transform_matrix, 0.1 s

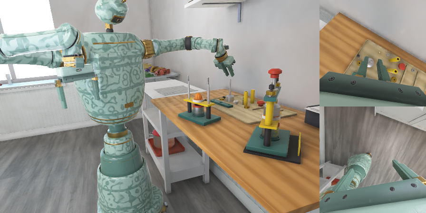R 326 -335 1080, 1 0 -100, 0 -100 0, 110. L 466 532 1054, 11 56 -82, 98 -19 0, 26. Base. Camera 1011 -641 1241, -67 68 -28, 73 68 -7
right matrix: 1.000 0.001 0.009 0.326 0.001 -1.000 0.004 -0.335 0.009 -0.004 -1.000 1.080; gripper: 0.110
left matrix: 0.158 0.981 0.113 0.466 0.805 -0.194 0.561 0.532 0.572 0.002 -0.820 1.054; gripper: 0.026
base: 0.000 0.000 0.000

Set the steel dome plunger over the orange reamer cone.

right matrix: 1.000 0.001 0.009 0.327 0.001 -1.000 0.004 -0.335 0.009 -0.004 -1.000 1.080
left matrix: 0.157 0.981 0.116 0.467 0.803 -0.196 0.563 0.538 0.575 0.005 -0.818 1.055
